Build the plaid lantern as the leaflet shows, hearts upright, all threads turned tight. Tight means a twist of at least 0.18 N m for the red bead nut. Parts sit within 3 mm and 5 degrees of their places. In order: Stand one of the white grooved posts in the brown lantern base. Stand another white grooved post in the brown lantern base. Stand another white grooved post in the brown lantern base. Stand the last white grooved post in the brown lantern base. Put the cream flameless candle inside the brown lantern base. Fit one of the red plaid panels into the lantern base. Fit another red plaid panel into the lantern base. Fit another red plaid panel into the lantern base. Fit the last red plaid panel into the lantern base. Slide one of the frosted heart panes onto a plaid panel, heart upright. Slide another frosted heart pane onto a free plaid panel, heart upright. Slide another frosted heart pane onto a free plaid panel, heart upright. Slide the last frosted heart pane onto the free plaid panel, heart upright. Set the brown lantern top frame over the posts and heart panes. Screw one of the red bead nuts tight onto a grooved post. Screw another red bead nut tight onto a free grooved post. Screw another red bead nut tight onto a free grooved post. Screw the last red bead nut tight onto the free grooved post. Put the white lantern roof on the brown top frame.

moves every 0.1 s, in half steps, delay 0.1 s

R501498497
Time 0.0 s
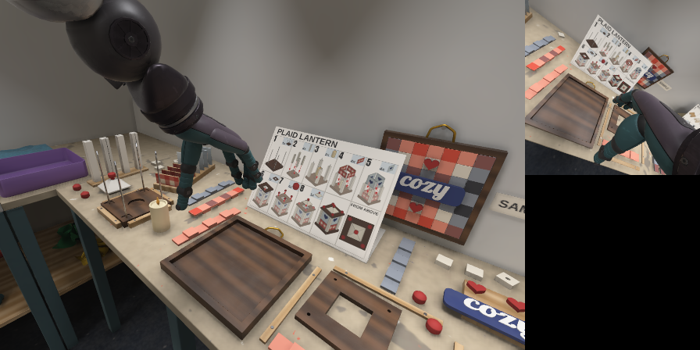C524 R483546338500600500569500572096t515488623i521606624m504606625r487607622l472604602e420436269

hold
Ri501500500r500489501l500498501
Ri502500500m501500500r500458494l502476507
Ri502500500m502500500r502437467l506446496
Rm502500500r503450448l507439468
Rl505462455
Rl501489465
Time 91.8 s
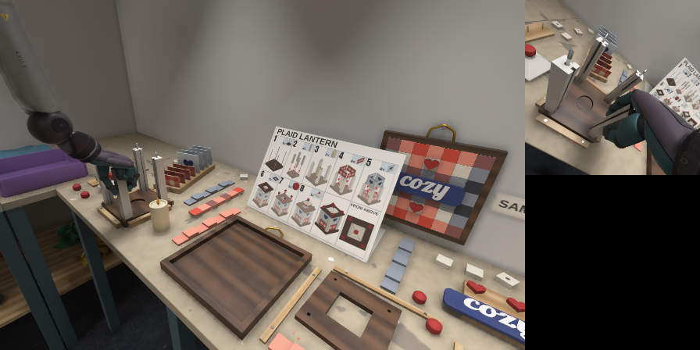C524 R402586409501600502560497580019t515530625i524564625m505563625r490543556l478541551e370449382

R488502496
hold
R493506497
R499506498
R503508498
R503508498
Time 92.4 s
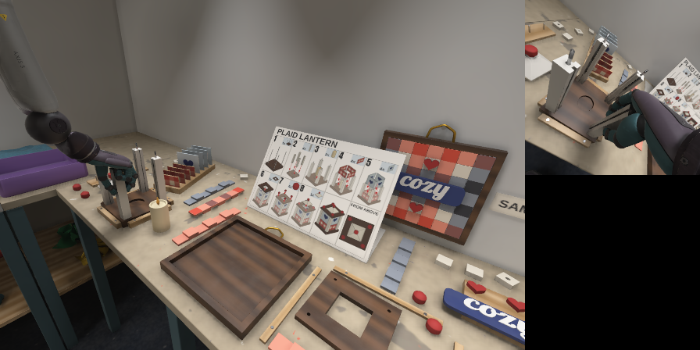C524 R401586409501600502560497580019t515530625i524564625m505563625r490543556l478541551e369449382

R506508498
hold
hold
R503508498t501519494m501494497
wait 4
R503506498t500510498i499496499m500497499
R503504498t499500500i500499500m500499500
Rt500498500i500502500m500502500
R503502498t500496500i500504500m500504500
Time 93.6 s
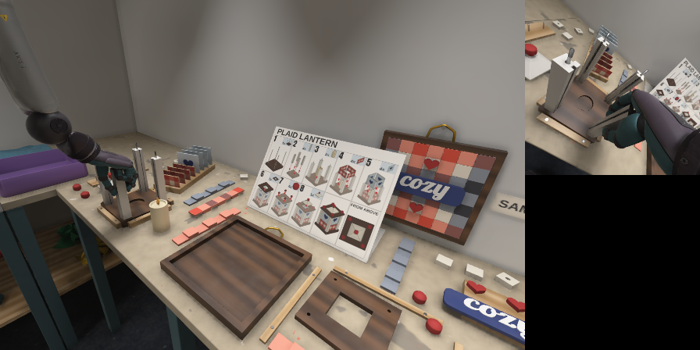C524 R402586409502600502560497580021t516528625i524564625m507563625r490543556l478541551e369449382

R501490497t500491499i500511500m500511500r500499502l500499501
R501474497t500491499i500508500r500497503l501497503
R499450496t499495499r500499505l501498505
R499430496t499500500i500501501r500499503l500499503
R499414496m499500500r500501505l500500502
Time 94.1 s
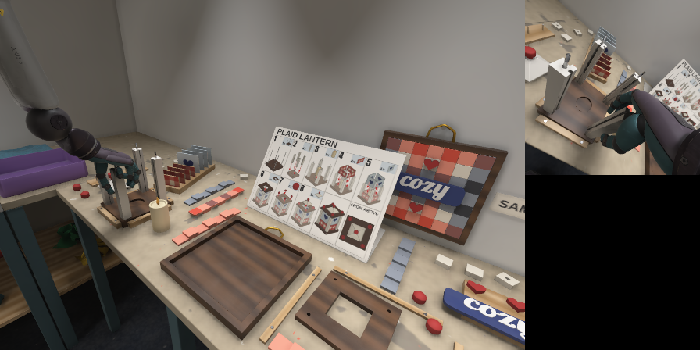C524 R402583409502600502560497580041t516518624i524573625m507574625r490541559l479539554e368446378

R499408496r500499505l500500502
R499416498r500499505
R499430498r500500502l501500502
R499456498r500500501l501500502
hold
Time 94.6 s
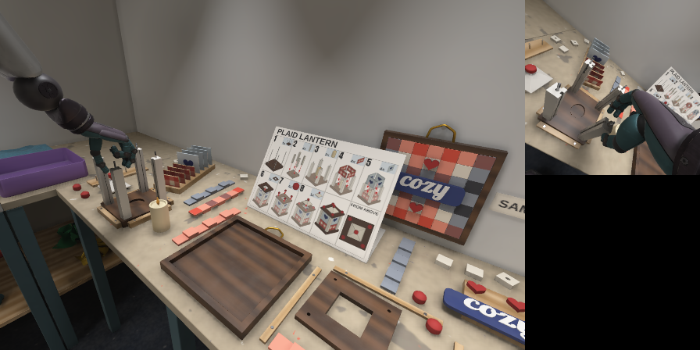C524 R402566409502600503560497580039t515519624i524574626m506574625r490540566l478539558e362435358

hold
Rl500500501
hold
hold
R529502493492506505500t500489500i500512500m500511500
R557506489486514512500t500487500i500514500m500514500
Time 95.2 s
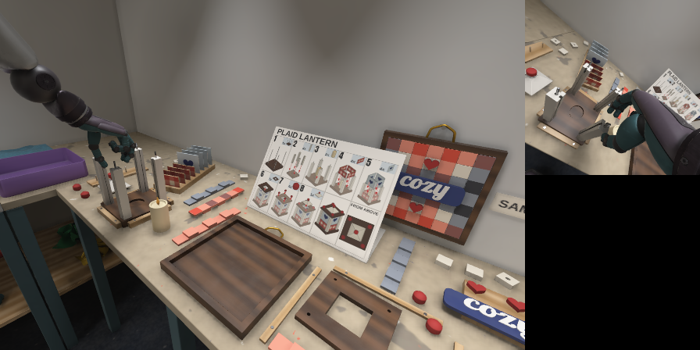C524 R402564409501600502560497580040t515519624i524574626m506574625r490540566l479539560e360434355

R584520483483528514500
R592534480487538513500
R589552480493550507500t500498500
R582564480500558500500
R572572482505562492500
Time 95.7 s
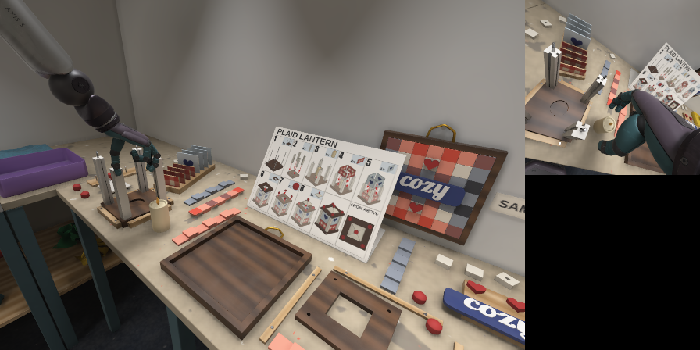C524 R417570406492600494576510564066t515506624i524587626m506588625r490540566l479539560e369437361

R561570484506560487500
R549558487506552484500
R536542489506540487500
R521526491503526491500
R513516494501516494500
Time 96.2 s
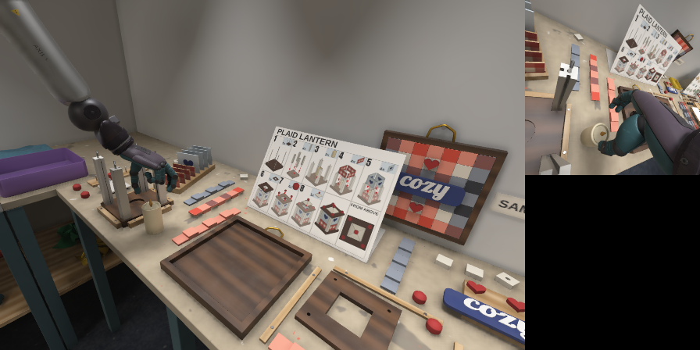C524 R428582404498600500595502532067t515506625i524587626m506588625r490540566l479539560e365451385

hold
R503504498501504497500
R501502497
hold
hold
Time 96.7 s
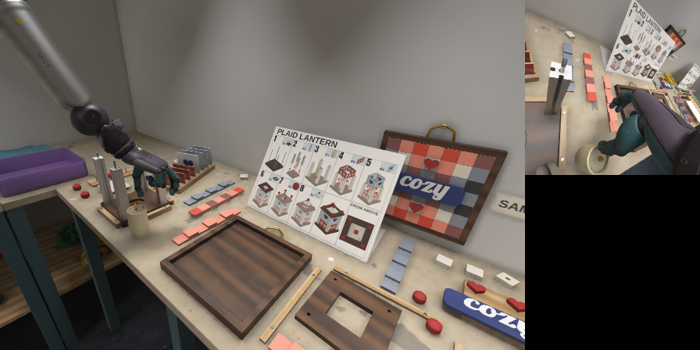C524 R430584403500600500596500527067t515506625i524587626m506588625r490540566l479539560e363454390

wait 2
R492480491
R482466483
R459474467500498500500
R443498456e467488490
R443518456e476504506
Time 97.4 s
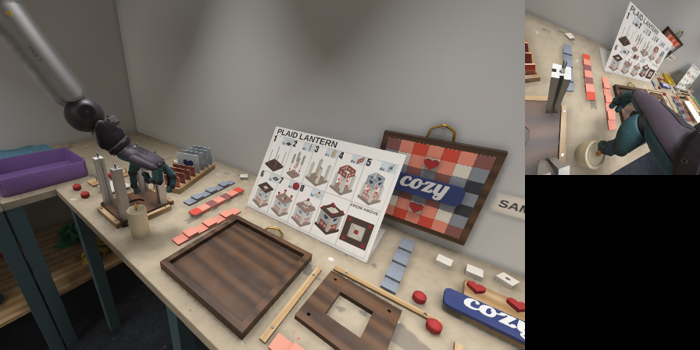C524 R427580401500600500596500527067t515506625i524587626m506588625r490540566l479539560e360451387

R454522466500498500500e484510513
R470516476e494508509
R483510485e498504504
R491504489e499502503
Re499502503
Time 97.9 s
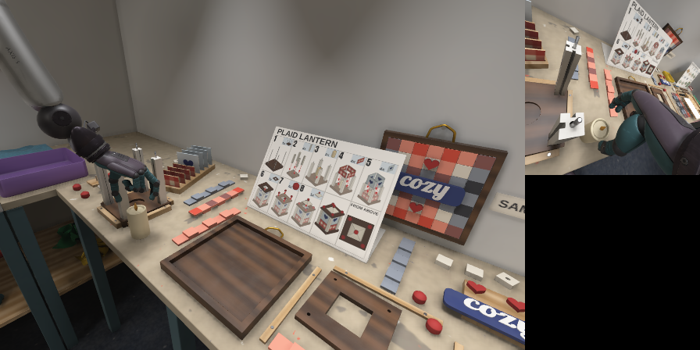C524 R419584395500600500596500529067t515506625i524587626m506588625r490540566l479539560e356452388

hold
hold
hold
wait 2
R501514497
R501528497
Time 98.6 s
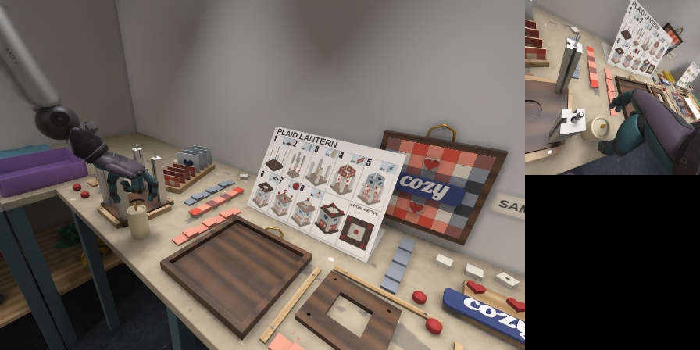C524 R418584395500600500596500529067t515506625i524587626m506588625r490540566l479539560e356452388

R499542496
R501548497
R498550497
R499548498
R501540497
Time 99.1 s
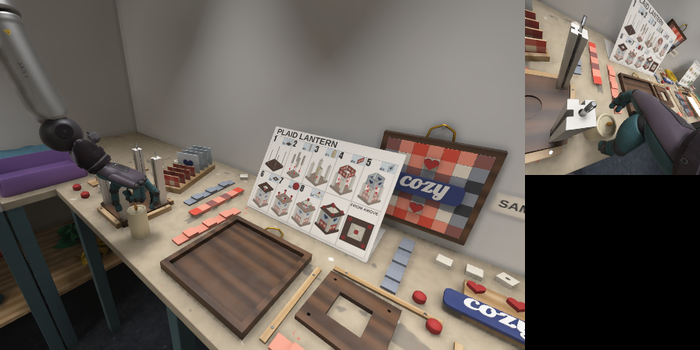C524 R418592395500600500596500529067t515506625i524587626m506588625r490540566l479539560e360459395

R501530497
R501518497
hold
hold
hold
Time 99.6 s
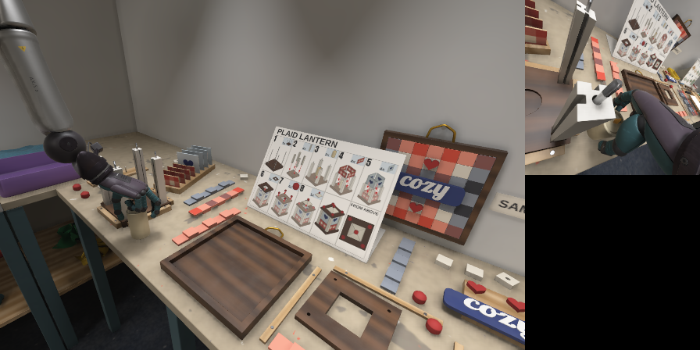C524 R418598395500600500596500529067t515506625i524587626m506588625r490540566l479539560e363465399

Rt500505500i500497500m500495500
hold
Ri500497500m500495500
Rt500504500i500496500m500495500
Rt500504500i500496500m500495500
Rt500504500i500496500m500495500
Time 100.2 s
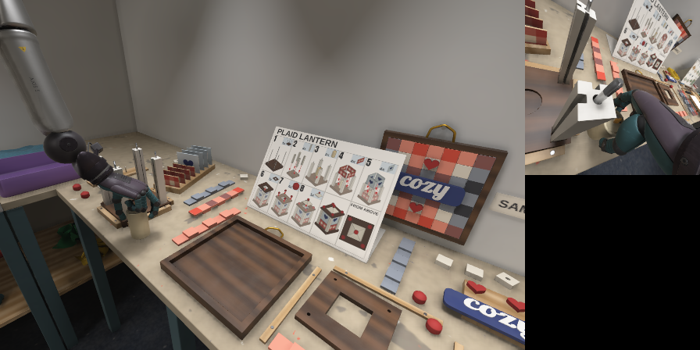C524 R418598395500600500596500529057t515511625i524584626m506582625r490540566l479539560e363465399

Rt500504500i500495500m500495500
Rt500504500i500495500m500495500
Rt500499500i500494500m500495500
Ri500494500m501500500
Ri500494500m500501500
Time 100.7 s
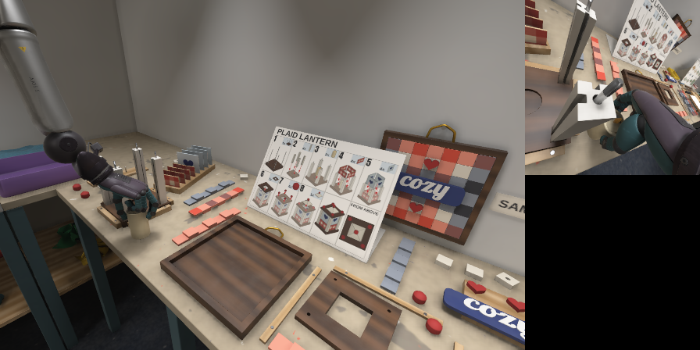C524 R418598395500600500596500529046t515514625i524576626m506575625r490540566l479539560e363465399

Rt500505499i499498499m500498499
Rt501512499i499497499m500495499r500500498l500501498
Rt501517498i499494498m500492498r500500497l501500497
Ri499492499l501500497
R501488497t501516498i499491499r500500497l501500497
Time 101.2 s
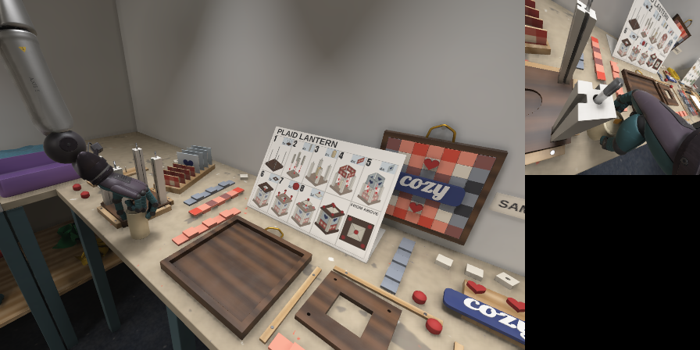C524 R418598395500600500596500529044t515515624i524574625m506574625r490540564l479539558e363465399

R499476496m500493499r500500497
R499460496r500500497l500500498
R499452496r500500497l500500498
R501454497
R500464500m500493498r500501497l500501498
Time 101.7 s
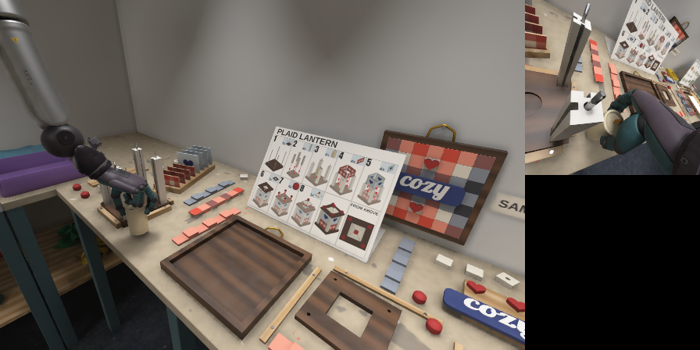C524 R418593394500600500596500529044t515515624i524574626m506574626r491540560l479539554e361460396

R499476498
R501484497
R501490497r499501499l500501499
hold
hold
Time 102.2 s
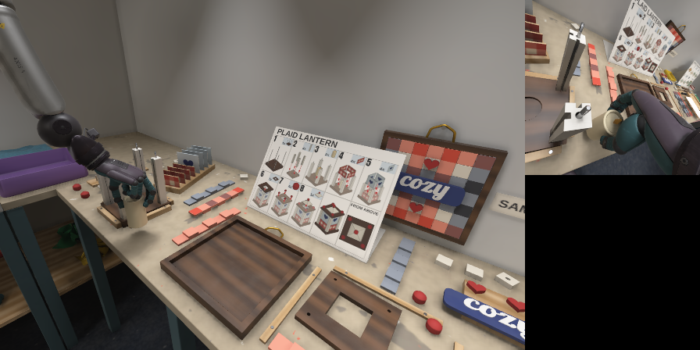C524 R418588395500600500596500529044t515515624i524574626m506574625r490541557l479540552e359456392

Rr500501499l500501499
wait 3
R501464497
R501428497
R501390497
R499372496
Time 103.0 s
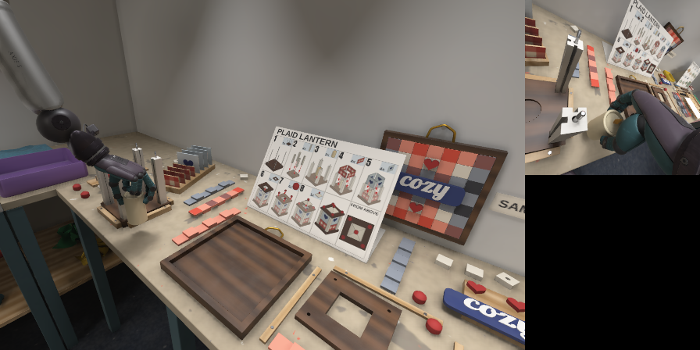C524 R418584395500600500596500529044t515515624i524574626m506574625r490542556l478542551e357452388

R498362497
R497360499
R493362507501496502500
R488368518501492502500e423470383
R477378539498486501500e441478395
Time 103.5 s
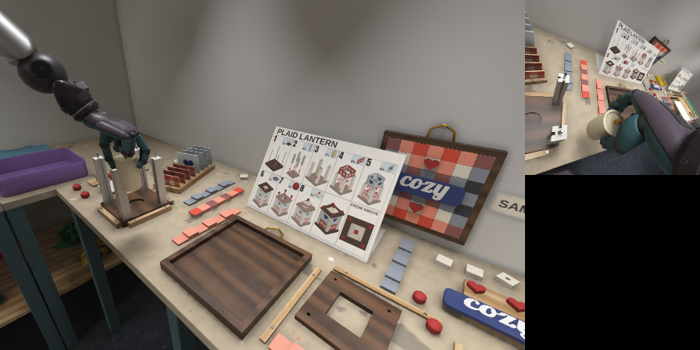C524 R418557395501600500596499529044t515515624i524574626m506574625r490542556l478542551e339438364

R468392561498480501500e459486415
R456420586497474499500e476492449
R446448604499468498500e491496479
R441486615499464498500e504502514
R441520615500464500500e513508542
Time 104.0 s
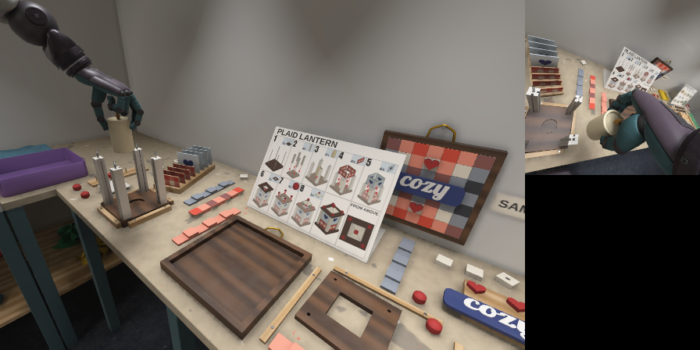C524 R411537408500600499590500543044t515515624i524574626m506574625r490542556l478542551e330435349

R449560600500468500500
R458590582501474502500
R473616554503482501500
R484630530503488501500
R492640510
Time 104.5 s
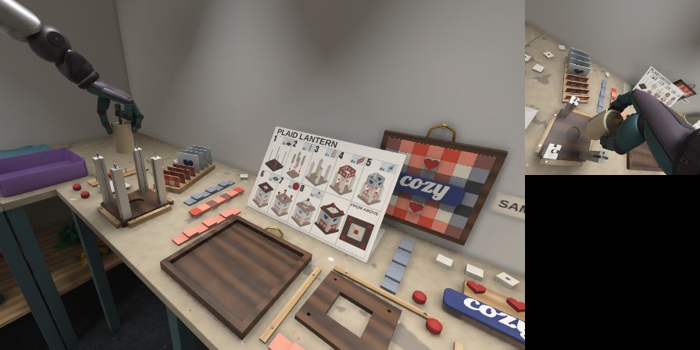C524 R401548428501600499579500561044t515515624i524574626m506574625r490542556l478542551e333438362

R497642502
R499644496
R501640494
R500618493i500492498m499492497r500501500
R499588496
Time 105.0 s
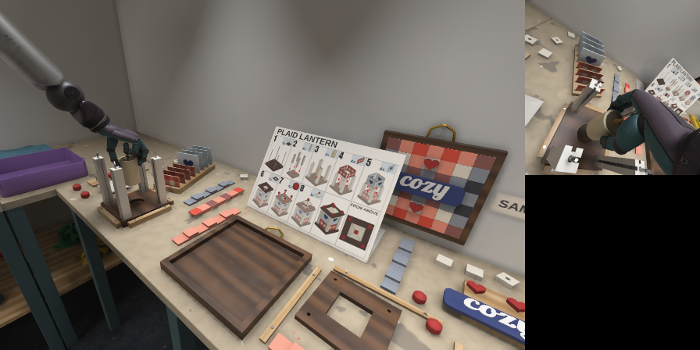C524 R400577430501600499578500563044t515515624i524574626m506574625r490542556l478542551e341450385

R499554496
R501532497
hold
R501506497
hold
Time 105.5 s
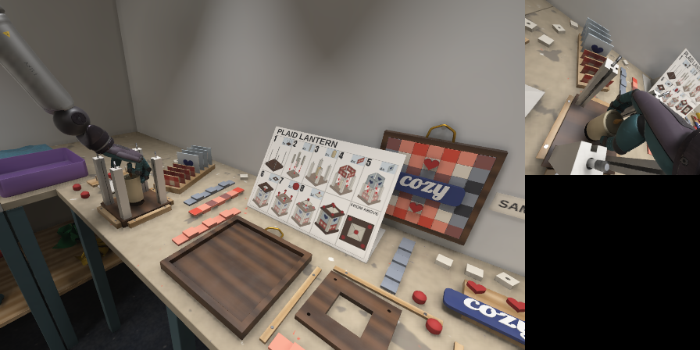C524 R400590430501600500578500563043t515515625i525573625m506573625r490543556l478542551e345459394

R499500496
hold
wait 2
R501502497499500496500
R502506496499500491500
R501508497499500491500
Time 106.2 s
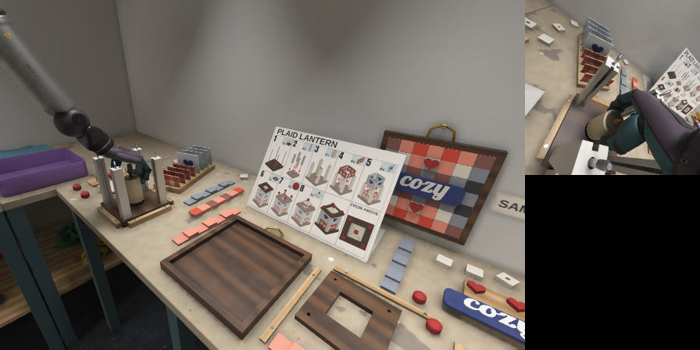C524 R400590430501600500578500563043t515515625i525573625m506573625r490543556l478542551e345459395

R501508497
R501508497
R502508496
R501510497
R501510497
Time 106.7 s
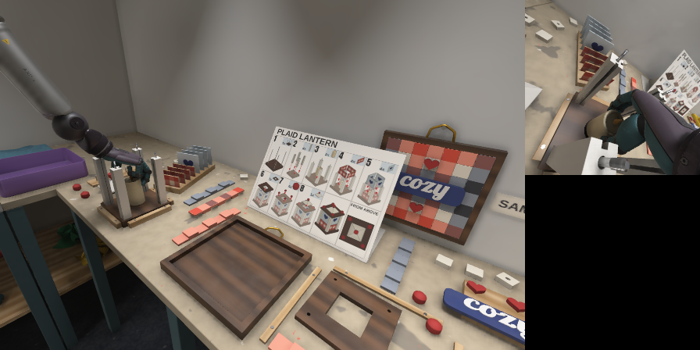C524 R400592429505600499578497563043t515515625i525573625m506573625r490543556l478542551e341463397

R499510498
R501512497i498493499m500494499
hold
hold
hold
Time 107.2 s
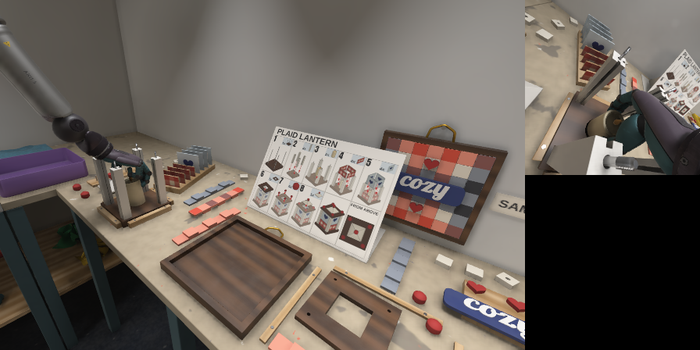C524 R400593430505600499578497563043t515514624i524573625m505572624r490543556l478542551e341464398

R501508497
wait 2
R501498497
R501490497
R501484497
R501482497
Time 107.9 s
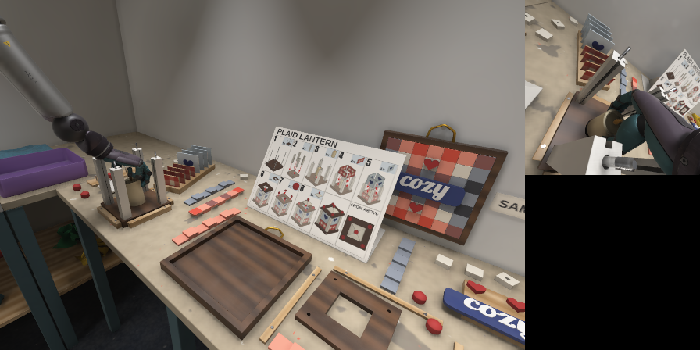C524 R400593429505600499578497563043t515515625i524573625m505573625r490543556l478542551e341463398

R501482497
hold
R501492497
hold
hold
